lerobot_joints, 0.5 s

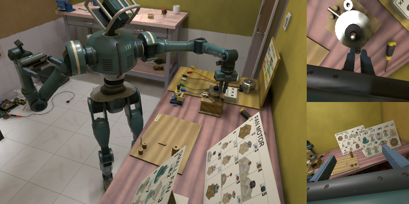R joints 2 43 75 139 -69 86 -1, 282 -352 380, 85 53 -7, 53 -85 -2, 110. L joints 87 73 -76 84 -92 101 168, 454 484 163, 1 0 -100, 39 92 1, 14. Torso joints 474. Base. Camera 1212 -329 804, -73 37 -57, 44 90 3
{"right_j1.pos": 1.8, "right_j2.pos": 42.6, "right_j3.pos": 75.5, "right_j4.pos": 138.6, "right_j5.pos": -68.8, "right_j6.pos": 86.3, "right_j7.pos": -1.3, "right_grip.pos": 100, "left_j1.pos": 87.2, "left_j2.pos": 73.0, "left_j3.pos": -75.7, "left_j4.pos": 84.1, "left_j5.pos": -92.3, "left_j6.pos": 100.8, "left_j7.pos": 168.1, "left_grip.pos": 13, "t1.pos": 474.4, "forward.pos": 0.0, "left.pos": 0.0, "turn_left.pos": 0.0}

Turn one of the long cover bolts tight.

{"right_j1.pos": 1.8, "right_j2.pos": 42.6, "right_j3.pos": 75.5, "right_j4.pos": 138.6, "right_j5.pos": -68.8, "right_j6.pos": 86.3, "right_j7.pos": -1.3, "right_grip.pos": 100, "left_j1.pos": 86.5, "left_j2.pos": 72.8, "left_j3.pos": -74.8, "left_j4.pos": 84.0, "left_j5.pos": -92.6, "left_j6.pos": 101.2, "left_j7.pos": 133.1, "left_grip.pos": 7, "t1.pos": 474.4, "forward.pos": 0.0, "left.pos": 0.0, "turn_left.pos": 0.0}
